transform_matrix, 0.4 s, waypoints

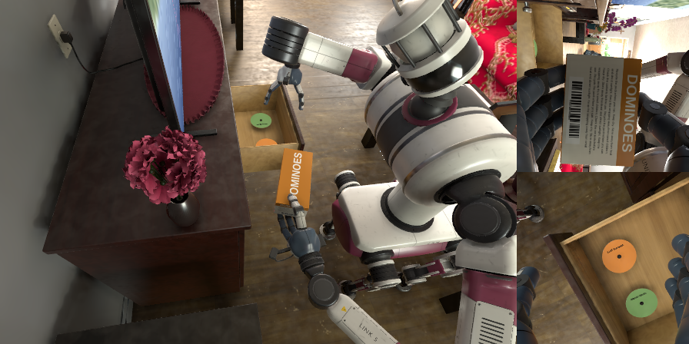R 439 -447 382, 13 25 -96, 93 -38 3, 123, tips 0 -71 145, 23 70 147, 0 70 147, -23 70 147. L 536 52 440, 12 -99 1, -1 1 100, 55, tips 0 35 145, 23 -38 146, 0 -38 147, -23 -38 147. Camera 711 401 1117, -13 -57 -81, -99 15 5
right matrix: 0.353 0.926 0.132 0.439 0.893 -0.376 0.249 -0.447 0.280 0.031 -0.959 0.382; gripper: 0.123; thumb: 0.000 -0.071 0.145; index: 0.023 0.070 0.147; middle: 0.000 0.070 0.147; ring: -0.023 0.070 0.147
left matrix: 0.993 -0.007 0.117 0.536 0.117 0.007 -0.993 0.052 0.006 1.000 0.008 0.440; gripper: 0.055; thumb: 0.000 0.035 0.145; index: 0.023 -0.038 0.146; middle: 0.000 -0.038 0.147; ring: -0.023 -0.038 0.147

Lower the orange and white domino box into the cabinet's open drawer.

right matrix: 0.565 0.808 0.166 0.440 0.774 -0.589 0.234 -0.438 0.287 -0.004 -0.958 0.385; gripper: 0.124; thumb: 0.000 -0.072 0.145
left matrix: 0.996 0.001 0.086 0.492 0.085 0.012 -0.996 -0.069 -0.002 1.000 0.012 0.358; gripper: 0.040; thumb: 0.000 0.005 0.135; index: 0.023 -0.020 0.143; middle: 0.000 -0.020 0.144; ring: -0.023 -0.020 0.144
